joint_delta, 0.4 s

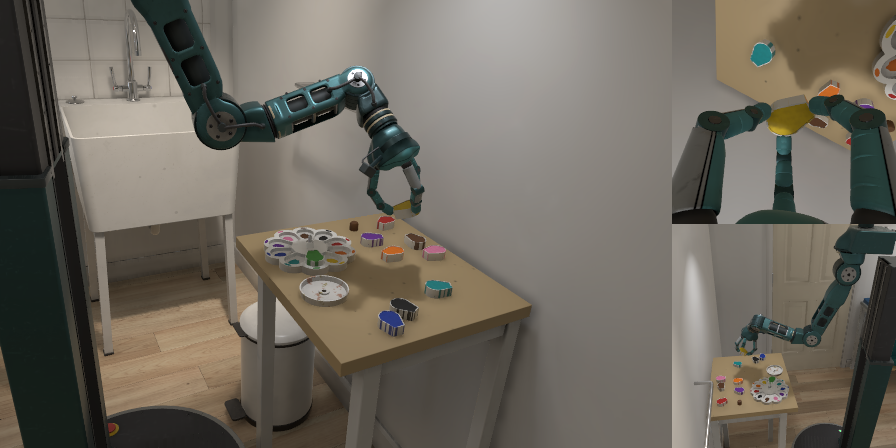R joints -1 15 96 -44 -83 -95, 559 -74 968, 38 -6 -92, -13 98 -12, 42, tips 0 -24 153, 33 19 153, -22 13 153. Torso joints 798. Base. Camera 127 -958 1344, 28 87 -41, 96 -28 7

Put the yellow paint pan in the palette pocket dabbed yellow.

R438434520526303753485t500510496i492495498m516490492
